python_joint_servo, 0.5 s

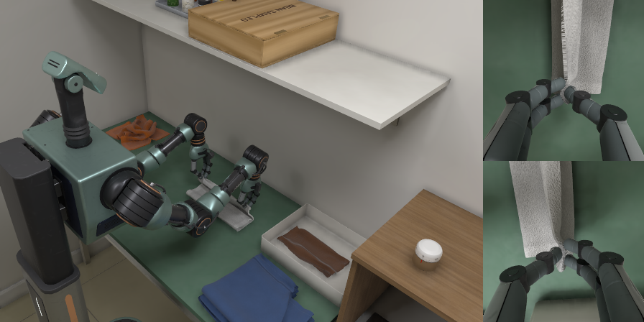R joints 39 -10 72 0 -109 6, 603 -128 86, 1 13 -99, 100 0 1, 0, tips 0 -10 146, 12 8 148, -12 7 148. L joints 37 -11 74 -1 -110 6, 597 123 85, 2 -13 -99, -100 0 -2, 0, tips 0 9 146, 12 -6 148, -12 -6 147. Torso joints 694. Base. Camera -398 -1036 1243, 59 56 -58, 71 -71 4
right.servo_j([0.679, -0.177, 1.249, -0.006, -1.906, 0.111])
right.gripper.move(0.000)
right.move_thumb(0.000, -0.010, 0.146)
right.move_index(0.012, 0.008, 0.148)
right.move_middle(-0.012, 0.007, 0.148)
left.servo_j([0.653, -0.191, 1.289, -0.022, -1.912, 0.102])
left.gripper.move(0.000)
left.move_thumb(0.000, 0.009, 0.146)
left.move_index(0.012, -0.006, 0.148)
left.move_middle(-0.012, -0.006, 0.147)
torso.move(0.694)
base.move(0.000, 0.000, 0.000)

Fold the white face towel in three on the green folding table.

right.servo_j([0.631, -0.187, 1.281, -0.032, -1.906, 0.104])
right.move_thumb(0.000, 0.010, 0.136)
right.move_index(0.012, -0.010, 0.140)
right.move_middle(-0.012, -0.009, 0.140)
left.servo_j([0.613, -0.198, 1.307, -0.037, -1.907, 0.097])
left.move_thumb(0.000, -0.010, 0.137)
left.move_index(0.012, 0.011, 0.140)
left.move_middle(-0.012, 0.009, 0.140)
